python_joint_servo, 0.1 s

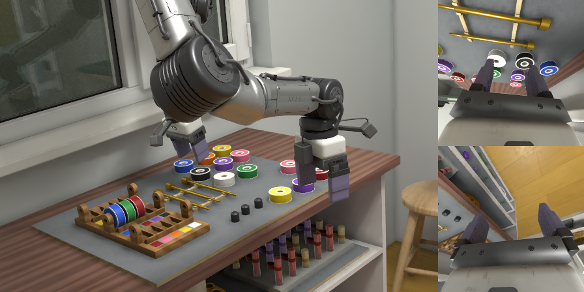R joints 23 29 -74 95 31 -76 26, 329 -118 147, 0 0 -100, 64 -77 1, 94. L joints -19 39 -79 106 -23 -75 -34, -21 202 106, 15 19 -97, -83 56 -2, 60. Torso joints 697. Camera 453 -1286 628, -25 92 -31, 97 23 -10
right.servo_j([0.410, 0.510, -1.290, 1.664, 0.545, -1.327, 0.448])
right.gripper.move(0.094)
left.servo_j([-0.332, 0.689, -1.376, 1.844, -0.393, -1.317, -0.587])
left.gripper.move(0.060)
torso.move(0.697)

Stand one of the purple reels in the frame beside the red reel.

right.servo_j([0.410, 0.510, -1.290, 1.665, 0.545, -1.328, 0.448])
left.servo_j([-0.341, 0.704, -1.373, 1.807, -0.501, -1.413, -0.555])
